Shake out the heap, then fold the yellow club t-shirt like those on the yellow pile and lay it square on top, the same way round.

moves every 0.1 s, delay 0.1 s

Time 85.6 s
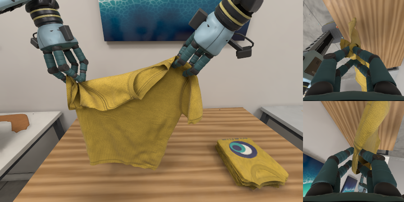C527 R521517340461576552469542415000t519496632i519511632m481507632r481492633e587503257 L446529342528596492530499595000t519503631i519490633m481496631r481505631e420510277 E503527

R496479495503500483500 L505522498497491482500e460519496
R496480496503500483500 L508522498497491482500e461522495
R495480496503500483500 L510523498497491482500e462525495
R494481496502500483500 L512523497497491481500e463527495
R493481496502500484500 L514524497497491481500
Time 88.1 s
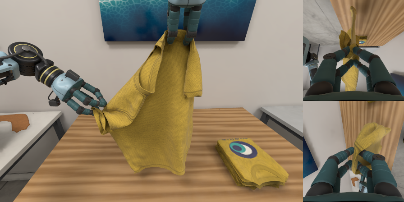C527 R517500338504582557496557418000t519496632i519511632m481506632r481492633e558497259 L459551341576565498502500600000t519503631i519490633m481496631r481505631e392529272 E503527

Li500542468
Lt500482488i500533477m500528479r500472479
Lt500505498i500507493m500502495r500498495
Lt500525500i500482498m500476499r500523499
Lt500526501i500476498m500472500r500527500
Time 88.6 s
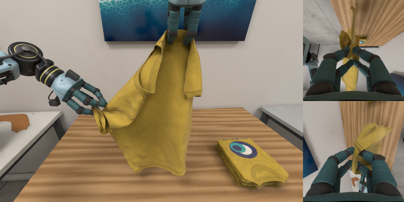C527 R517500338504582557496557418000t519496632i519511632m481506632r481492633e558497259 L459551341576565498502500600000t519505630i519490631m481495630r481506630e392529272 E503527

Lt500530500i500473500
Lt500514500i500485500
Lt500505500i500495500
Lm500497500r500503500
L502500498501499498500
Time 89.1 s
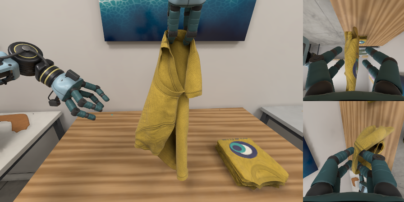C527 R517500338504582557496557418000t519496632i519511632m481506632r481492633e558497259 L459551341576565498502500600052t519534631i519466631m481468631r481532631e392529272 E503527

L502502496501498496500
L502503494501497493500
L502505492501495491500
L503506492502494489500
L504507491502493487500
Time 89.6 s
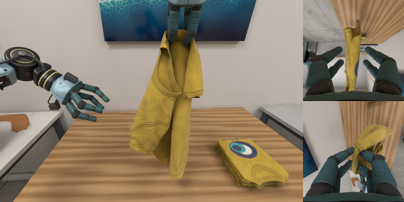C527 R517500338504582557496557418000t519496632i519511632m481506632r481492633e558497259 L460552340581559502498499600050t519533631i519467631m481467631r481533631e387534268 E503527

L505508490502493486500
L505509489502493485500
L504509489502493485500
L504509489502493485500
L504508489502493486500
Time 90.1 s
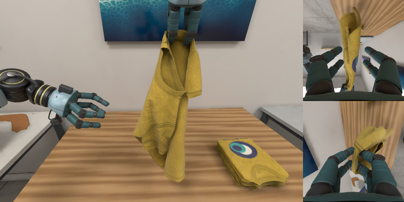C527 R517500338504582557496557418000t519496632i519511632m481506632r481492633e558497259 L461555337590541512488498599050t519533631i519467631m481467631r481533631e380543260 E503527

L504508489502493486500
L504509490502493486500
L504509490502493485500
L504509490502493486500
L504508490502493487500
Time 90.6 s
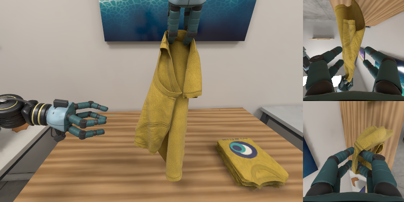C527 R517500338504582557496557418000t519496632i519511632m481506632r481492633e558498259 L463558334595522522478498597050t519533631i519467631m481467631r481533631e376553252 E503527

L503506492502494489500
L503504493501496492500
L502502495501498495500
L502501497
hold
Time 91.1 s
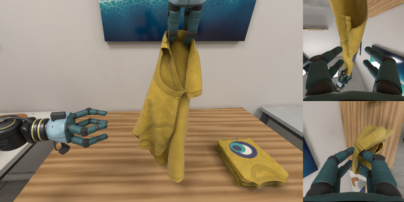C527 R517500338504582557496557418000t519496632i519511632m481506632r481492633e558498259 L464560331595509529471500596050t519533631i519467631m481467631r481533631e374557248 E503527

hold
hold
hold
hold
hold
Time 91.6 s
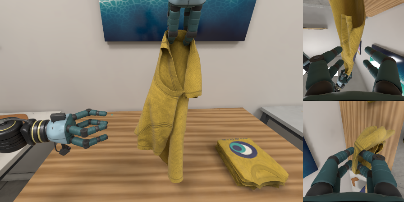C527 R517500338504582557496557418000t519496632i519511632m481506632r481492633e558498259 L464561331595509529471500596050t519533631i519467631m481467631r481533631e374557248 E503527

hold
L502499498
hold
hold
L501499499
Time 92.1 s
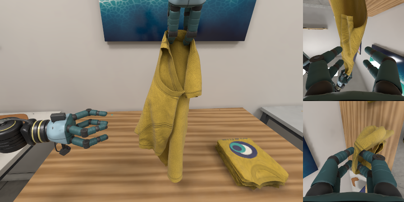C527 R517500338504582557496557418000t519496632i519511632m481506632r481492633e558498259 L464561331595509529471500596050t519533631i519467631m481467631r481533631e374557248 E503527

hold
hold
hold
hold
hold
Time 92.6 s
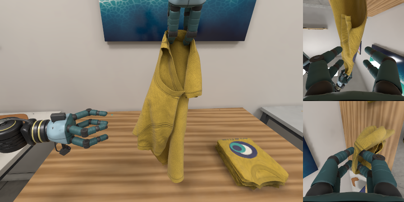C527 R517500338504582557496557418000t519496632i519511632m481506632r481492633e558498259 L464561331595509529471500596050t519533631i519467631m481467631r481533631e374557248 E503527

hold
hold
hold
hold
hold
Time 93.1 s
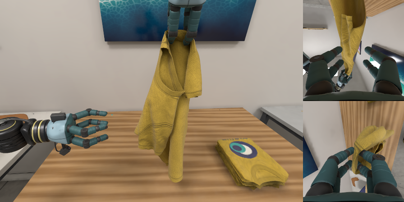C527 R517500338504582557496557418000t519496632i519511632m481506632r481492633e558498259 L464561331595509529471500596050t519533631i519467631m481467631r481533631e374557248 E503527

hold
hold
hold
hold
hold
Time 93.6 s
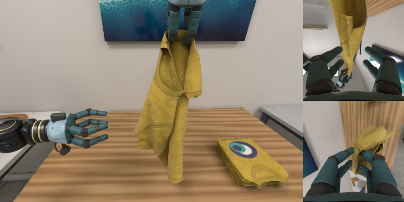C527 R517500338504582557496557418000t519496632i519511632m481506632r481492633e558498259 L464561331595509529471500596050t519533631i519467631m481467631r481533631e374557248 E503527

hold
hold
hold
hold
hold
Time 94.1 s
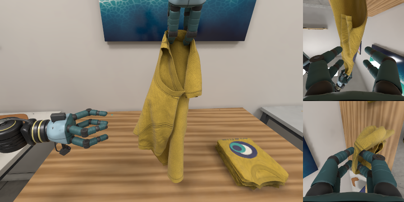C527 R517500338504582557496557418000t519496632i519511632m481506632r481492633e558498259 L464561331595509529471500596050t519533631i519467631m481467631r481533631e374557248 E503527

hold
hold
hold
hold
hold
